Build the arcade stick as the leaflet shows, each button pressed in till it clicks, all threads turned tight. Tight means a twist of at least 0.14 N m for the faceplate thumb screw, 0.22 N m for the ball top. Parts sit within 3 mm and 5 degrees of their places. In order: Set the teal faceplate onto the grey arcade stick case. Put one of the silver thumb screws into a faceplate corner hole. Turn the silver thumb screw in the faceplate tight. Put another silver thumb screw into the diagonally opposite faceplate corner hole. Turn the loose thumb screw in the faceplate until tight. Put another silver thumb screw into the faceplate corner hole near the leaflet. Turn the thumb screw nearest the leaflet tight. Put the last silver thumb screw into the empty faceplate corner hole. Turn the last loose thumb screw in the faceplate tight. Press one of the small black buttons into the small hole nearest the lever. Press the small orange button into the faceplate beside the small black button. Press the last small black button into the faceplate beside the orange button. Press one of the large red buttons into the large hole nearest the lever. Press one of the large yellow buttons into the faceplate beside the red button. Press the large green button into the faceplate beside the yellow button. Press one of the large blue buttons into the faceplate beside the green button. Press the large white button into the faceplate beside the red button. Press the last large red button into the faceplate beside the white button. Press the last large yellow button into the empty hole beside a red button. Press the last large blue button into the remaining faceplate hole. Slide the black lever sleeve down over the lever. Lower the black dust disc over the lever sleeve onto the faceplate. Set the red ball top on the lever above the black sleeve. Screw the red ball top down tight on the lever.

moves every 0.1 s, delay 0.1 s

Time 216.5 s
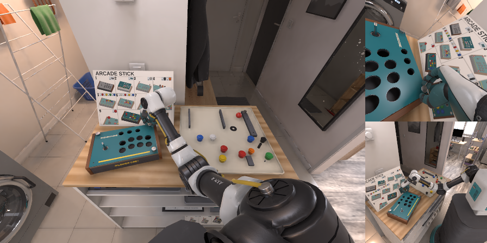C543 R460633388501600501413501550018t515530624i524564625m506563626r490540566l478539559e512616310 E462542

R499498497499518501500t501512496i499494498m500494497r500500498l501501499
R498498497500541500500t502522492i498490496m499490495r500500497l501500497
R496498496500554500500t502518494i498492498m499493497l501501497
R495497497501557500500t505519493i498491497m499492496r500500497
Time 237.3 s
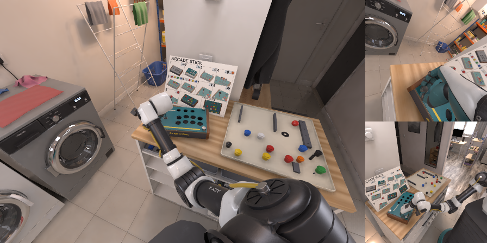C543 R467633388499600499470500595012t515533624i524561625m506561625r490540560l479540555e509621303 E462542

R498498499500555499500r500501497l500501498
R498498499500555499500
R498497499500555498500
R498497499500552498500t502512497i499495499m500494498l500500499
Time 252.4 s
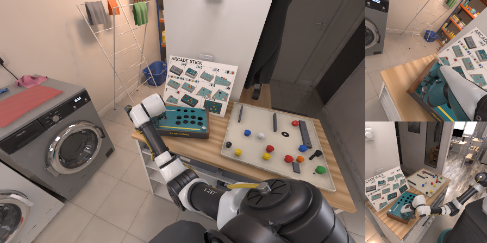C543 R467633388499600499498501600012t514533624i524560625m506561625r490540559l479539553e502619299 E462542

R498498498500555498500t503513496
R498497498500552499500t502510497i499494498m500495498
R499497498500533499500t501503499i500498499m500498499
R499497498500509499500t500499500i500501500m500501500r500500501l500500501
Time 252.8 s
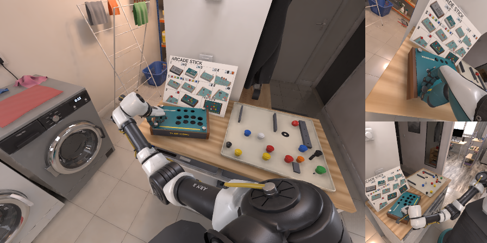C543 R467633388499600500565501576013t515533624i524561626m506561625r490541557l479540552e490610303 E462542

R499498498500480499500t500497500i500503500m500503500
R500498498499459500500t500495500i500505500m500505500
R501498498499447500500t500494500i500506500m501506500r500499504l501499502
R501498498500445500500i500504500m501505500l501498503
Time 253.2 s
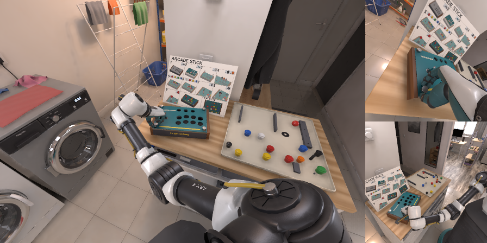C543 R467633388500600499553501585019t514530624i524564626m506564625r490541558l478540552e492613301 E462542

R501498499501444500500t501498500m500502500l500499505
R501498499500445500500r500500502
R501498499500445500500m500499500r500500502l500500502
R500499499500445501500l501500502
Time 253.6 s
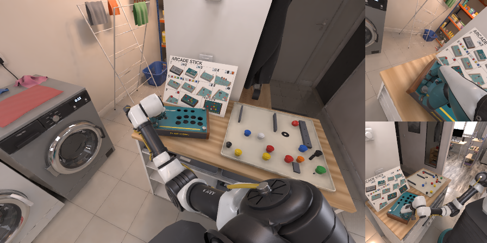C543 R467633388501600500481500598027t515526624i524568626m506569625r491540562l479539557e504620300 E462542

R500499499499444501500r500500502
R501498500499444501500r500500502
R501497500499445501500l500501501
R501498499499445501500t500505500i499494500m500495500r499500502
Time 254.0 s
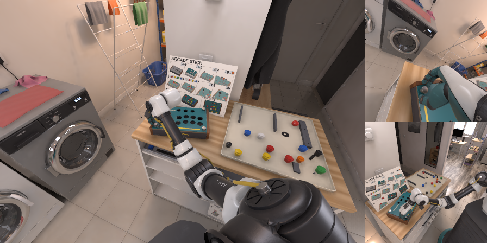C543 R467633388501600500419501559027t515526624i524568626m506568625r491540564l479538559e519618310 E462542

R500498499499445501500
R500498499499449501500i500494500m500495500
R500497499499467501500t500504500i500495500m500495500
R500497499500491500500t500504500
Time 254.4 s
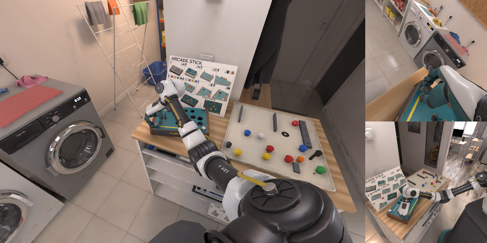C544 R467633388500600500400500490018t515530624i523562626m506563625r490540566l479539559e519606322 E462542

R501498498500521499500t500503499i500498499m500499499
R501498498500542499500t501509497i499495498m500497498r500501498l500500498
R501499497500553500500t502515495i498492497m499494497r500500497
R500498498501555501500m499492496l501500497
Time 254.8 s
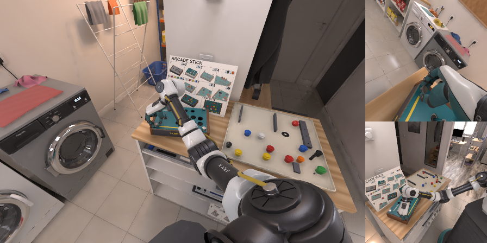C544 R468633388501600500400501505015t515532624i524561626m506562625r490540566l479539559e521609320 E462542

R499498498501555500500r500500497
R499498498501555500500i499491497r500500497l501501498
R499498498500555499500t502513496m500493497l500500498
R499498498500556499500r500500497l500500498
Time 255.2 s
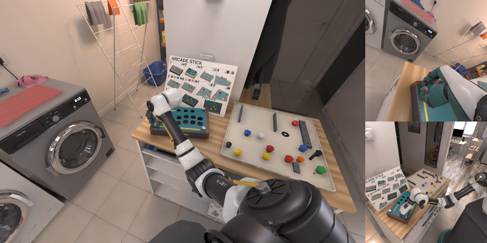C543 R467633388500600500430500571013t515533624i524561625m506561624r490540562l479540556e517619308 E462542

R499498498500555499500
R499498498501555499500r500501497l500501498
R499498498500555499500
R498498498500555499500
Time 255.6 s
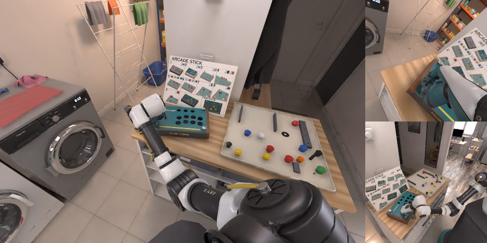C543 R467633388499600500498500600012t515533624i524560625m506561624r490540559l479540554e502620299 E462542

R498498499500555499500r500501498l500501498
R499497499500552499500
R499497498500534499500
R499497498499516499500
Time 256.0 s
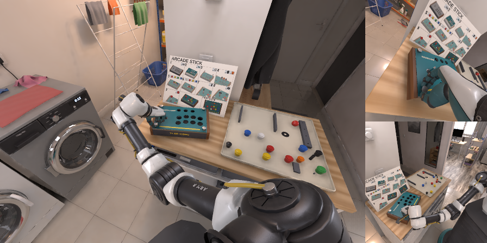C543 R467633388499600500565500576012t514533624i524560625m506561624r490541557l478541552e490610302 E462542

Rt503513496r500502499
R500497498
hold
R500497498500498500500t501507498i499496499m500497499r499500500
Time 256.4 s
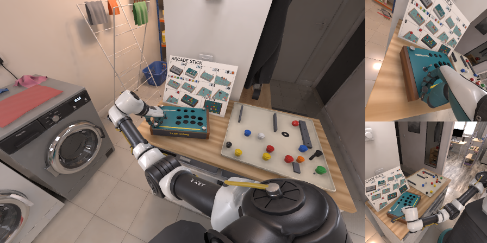C544 R467633387500600500575500566012t515533624i524560625m506561624r490543556l478542551e488607304 E462542

R499497498500497500500t499500500i500499500m500500501r500499500
R500498498500485500500t500498500i500502500m500502500
R500498498500467500500t500496500i500504500m500504500
R501499498500452500500t500495500i500504499m500504499
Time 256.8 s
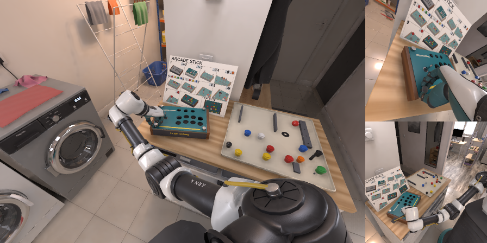C543 R467633387500600499570500571015t514532624i525562626m506563626r490542556l478542551e489608303 E462542

R501498498500446500500
R501498499500445500500t500498500i500503500r500499501l500500501
R501498499500445501500t500499500r500497503l500499504
R501499499500445501500t500499500i499502500m500501500r500499506l500499503
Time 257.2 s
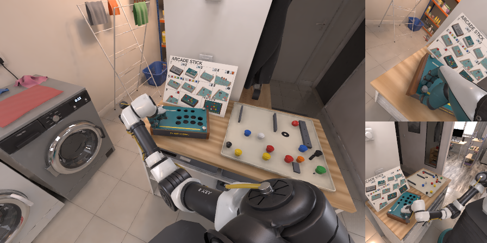C543 R467633388500600499509501600023t514528624i525566625m506566625r490542556l478542551e499618299 E462542

R501499499500444501500i499501500r500499505l501498505
R501498499500445501500t501499501m501501501l500500503
R500498499500445501500r500500502l500500503
R500498499500445501500r500500502l500500502
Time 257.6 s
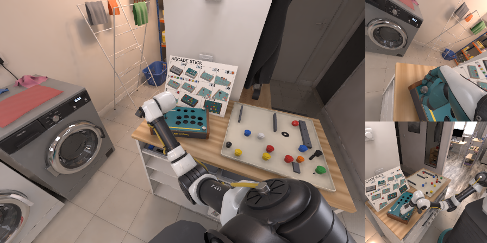C543 R467633388501600500438501579026t514527624i524568625m506567625r490540562l478540556e514620306 E462542

R501498500499444500500r500500502
R501498500499445500500t500506500i500495500m500494500r500500503l501499502
R500498500499445501500
R500498499499457501500t500506500i500495500m500494500
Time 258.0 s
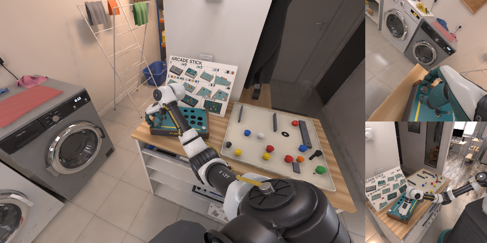C543 R467633388501600500401501516025t515527625i524567625m507567626r490540564l478540559e521611318 E462542

Rt500504500i500495500m500496500
R500497498500507500500t500505498i500498499m500498498
R500498498500533500500t501511496i499496498m499495497r500501498l500500498
R501498497500549500500t501516494i499495498m499494497r500500497l501500497
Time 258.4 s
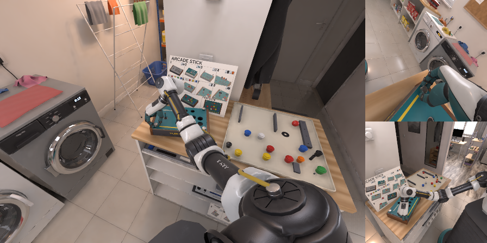C544 R467633388500600500401500483015t515531625i524562626m507561626r490540566l479539560e518604323 E462542

R500498497500554500500t502516495i499494498
R499497497501555500500i499493498m500493497r500500497l501501497
R498497498501555500500t503515495m500492497r500500497
R498497498501556500500l500500498
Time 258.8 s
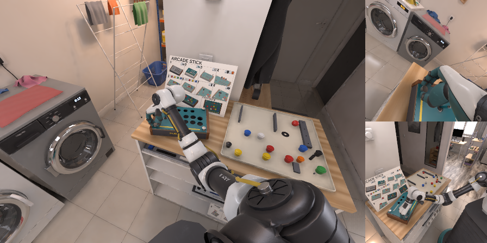C544 R467633387500600499413501549013t514534624i524562625m506562625r491540563l479539556e520616312 E462542

R498497498500556499500i498493498r500500497l500500498
R498497498500556499500
R498497498500555499500r499501497l500501498
R498497498501555499500
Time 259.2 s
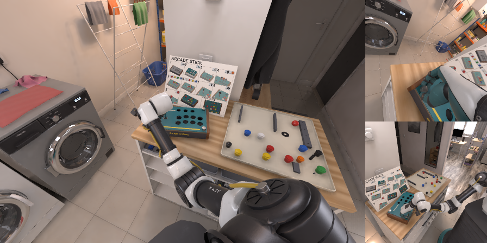C543 R467633387499600499470501595013t515534624i524562625m506561625r491540559l479540554e507621301 E462542

R498497499500555498500
R498497499500555498500r500501498l500501498
R498497499500555499500
R499497499501543499500t501508498i499496499m500496499r500501500l500500499
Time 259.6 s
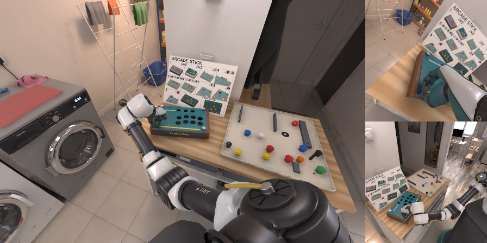C543 R467633388499600499543501590013t515534624i523562625m506561625r490541557l478541552e494614300 E462542

Rt501500500i500501500m500499500r500499501l500499501
R499497498500494499500t500498500i500502500m500502500
R500497498499468500500t500496500i500504500m500504500
R500498498499452500500t500496500i500505500m500505500
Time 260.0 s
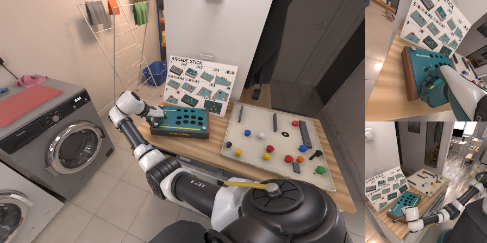C543 R467633388500600500570500571016t515532624i523563625m506562625r490541557l478541552e489609303 E462542

R501498498500446500500i500503500
R501498499500445500500t500497500i500501500r500500502l501500502
R501498499500445500500r500501504
R501498499500445500500t501498500i501500500m500501500r500500505l501499505
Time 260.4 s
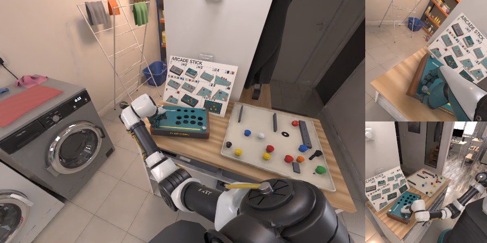C543 R467633388500600499509501600024t514528624i523567625m506567625r490540558l478540552e499618299 E462542

R501499499500445501500i500501500
R501499499500444501500l500500503
R500498499500444501500t500499500r500500502l500500502
R500498499499445501500r500500502l500500502
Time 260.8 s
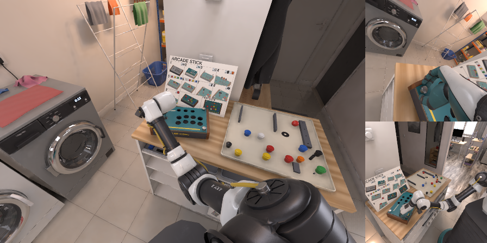C543 R467633388501600500439500579026t515526624i524568625m506568626r490540563l479539557e514620306 E462542

R500498499499445500500r500500502
R501498500499445500500t500504500i500496500m500495500r500500502
R501498500499445501500
R500497499499457501500t500504500i500496500m500495500
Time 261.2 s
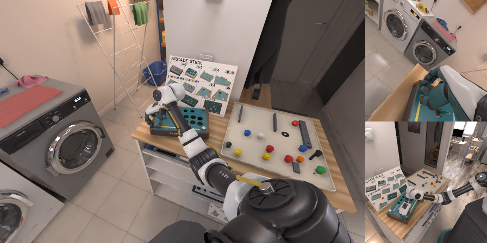C543 R467633388501600501401501516026t515526624i523567625m506567626r490540565l479539559e521611318 E462542

R500497499499478501500t500504500i500496500m500495500
R500498498500507500500i500496500
R501498498500533500500t500499500i500498500m500499500
R501498497500548500500t500505498m500498498r500500499
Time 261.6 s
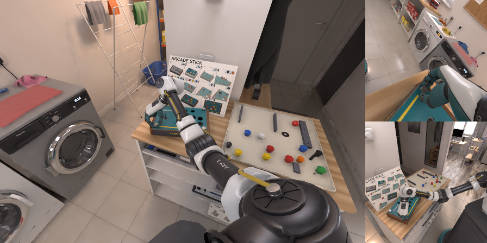C544 R467633388500600500401500483016t515530624i523562625m506561626r490540566l479539559e518604323 E462542

R500498497500554500500t501512496i499496498m500494496r500500497l500500498
R499499498500556500500t502516495i499493497m500491496l501500497
R499498498500556500500t502514496r500500497
R499498498501555500500r500500497l501501498
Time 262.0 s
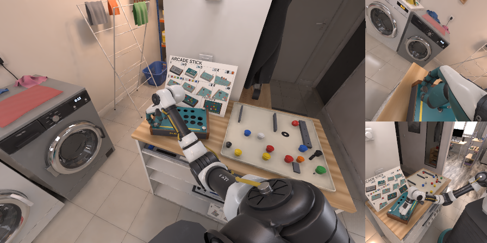C543 R467633388500600499413500549013t515533623i523561625m506562625r490540564l479539558e520616312 E462542

R499498498501555499500r500500497l500500498
R499498498500555499500r500500497l500500498
R498498498500556499500r500500497l500500498
R498498499500555499500
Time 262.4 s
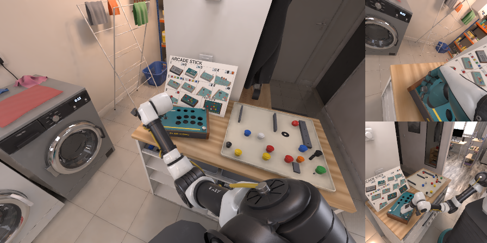C543 R467633388499600499470500595013t515533623i524561625m506561625r490540560l479540555e507621301 E462542

R498498499500555498500r500501498l500501498
R499498499500555498500
R498498499500555499500
R499497499500544499500r499501498l500501498
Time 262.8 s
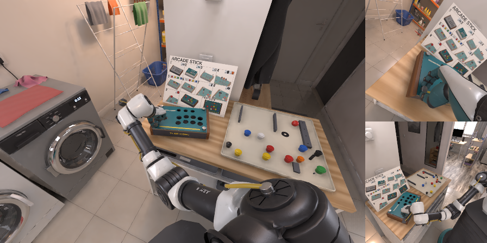C543 R467633388499600500543501590013t515533623i524561625m506561625r490541558l479541553e494614300 E462542

R499497498500525499500
hold
Rm499491496r500502499
hold
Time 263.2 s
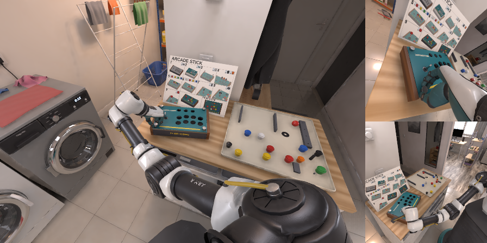C543 R467633388500600500575500566013t515533623i524561624m506561625r490542556l478542551e488607304 E462542

hold
hold
R500498498500498500500t501507498i499497499m500495498
R500498498500493500500t500499500i500499500m501500500
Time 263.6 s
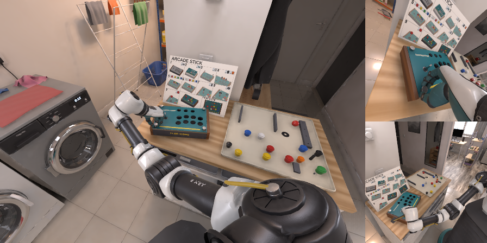C544 R467633387500600500575500566013t515534623i524562625m506561625r490543555l478542551e488607304 E462542

R500498498500476500500t500498500i500502500m500502500
R500498498500458500500t500496500i500504500m500504500
R500498498500448500500
R501498498500446500500t500497500
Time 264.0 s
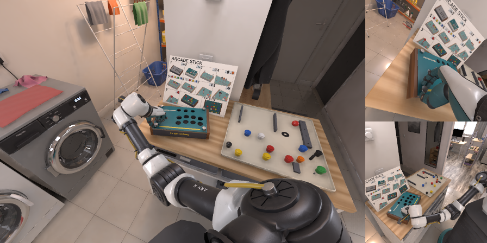C543 R467633387500600499544501590019t516531624i524565625m506565625r490543555l478542551e492613301 E462542

R501498499500445500500i500499500m500501500
R501499499500444501500t500498500i500500501m500502500r500500503l500499503
R501499499500444501500t499498501i500501501r500498506
R501498499500445501500t499498501i500502500r500498504l501498506
